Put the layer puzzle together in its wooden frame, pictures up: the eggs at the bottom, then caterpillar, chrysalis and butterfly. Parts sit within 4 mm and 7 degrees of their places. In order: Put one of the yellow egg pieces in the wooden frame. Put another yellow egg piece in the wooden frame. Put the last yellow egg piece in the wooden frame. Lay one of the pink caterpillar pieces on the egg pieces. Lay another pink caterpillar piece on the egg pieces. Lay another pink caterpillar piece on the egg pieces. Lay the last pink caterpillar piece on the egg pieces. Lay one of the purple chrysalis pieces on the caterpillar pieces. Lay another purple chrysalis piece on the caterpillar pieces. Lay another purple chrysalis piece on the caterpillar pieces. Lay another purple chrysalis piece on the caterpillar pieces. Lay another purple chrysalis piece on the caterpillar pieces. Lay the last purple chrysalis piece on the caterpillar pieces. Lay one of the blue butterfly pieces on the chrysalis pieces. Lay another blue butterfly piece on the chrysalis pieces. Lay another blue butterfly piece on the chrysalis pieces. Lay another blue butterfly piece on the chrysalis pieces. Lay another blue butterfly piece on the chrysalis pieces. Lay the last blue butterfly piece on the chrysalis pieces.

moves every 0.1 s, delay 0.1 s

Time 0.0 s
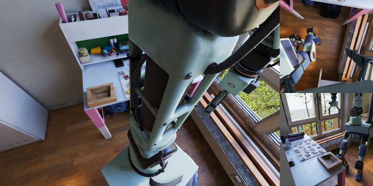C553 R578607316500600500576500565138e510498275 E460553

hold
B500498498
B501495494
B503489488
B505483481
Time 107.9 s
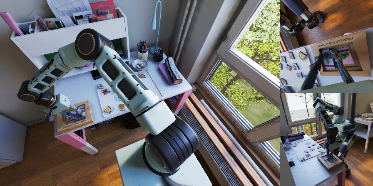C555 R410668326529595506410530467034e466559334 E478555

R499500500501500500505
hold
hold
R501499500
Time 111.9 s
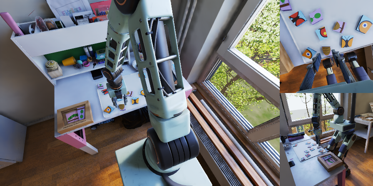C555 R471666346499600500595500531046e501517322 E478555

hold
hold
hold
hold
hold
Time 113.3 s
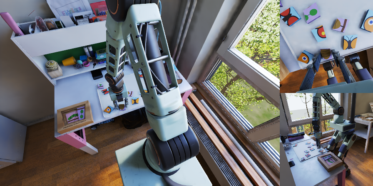C555 R471674347499600500596500529046e497522326 E478555

hold
R500500500500500500489
hold
hold
hold
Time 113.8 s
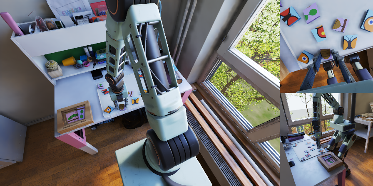C555 R471675347499600500596500529038e497522326 E478555

hold
R500500500500500500496
hold
hold
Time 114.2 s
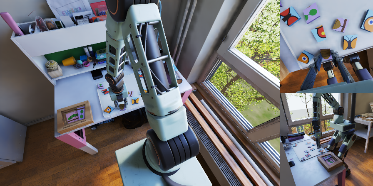C555 R471675347499600500596500529037e497522326 E478555

R499493499e507495497
R497484498e510490492
R489474496501499500500e508485485
R479470494500498499500e503484481
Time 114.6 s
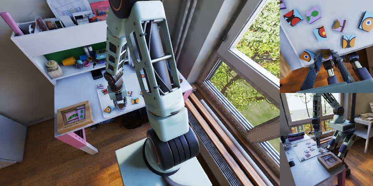C555 R470670346499600501596500529037e499520325 E478555

R467476490500497498500e491491483
R457486486500496498500e480499488
R453495485501496498500e473505492
R452499485501496498500
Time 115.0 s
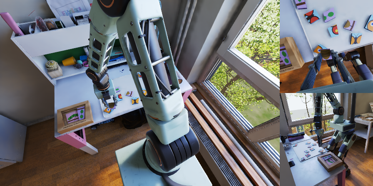C555 R455661341502600501594497534037e495516317 E478555

R452501485500496498500
R451501485500497498500
R451500484501497498500
R451500484501496499500
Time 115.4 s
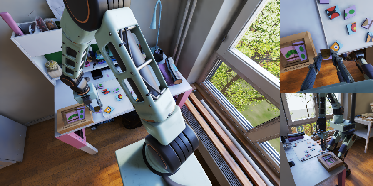C555 R434661334506600502592494539037e482521315 E478555

R452500484501496499500
R452501485501496499500
R455503486501496498500
R461504488501497499500
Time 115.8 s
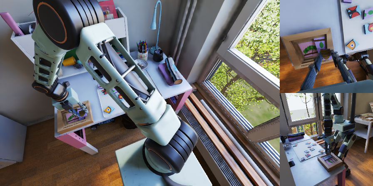C555 R413661327509600504589490544037e469528312 E478555

R472503491501498500500
R483501494
R493500498500499500500
hold
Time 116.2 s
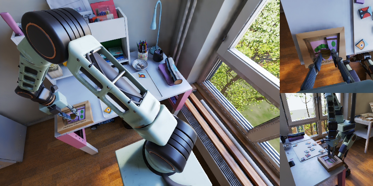C555 R402662324510599505588489546037e461534309 E478555

R499500500
hold
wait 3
R500503500
R500506500
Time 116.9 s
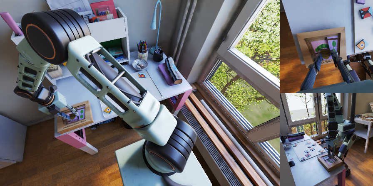C555 R402662324510599505588489547037e460535309 E478555

R499508500
R499508500
R500506500
R500504500
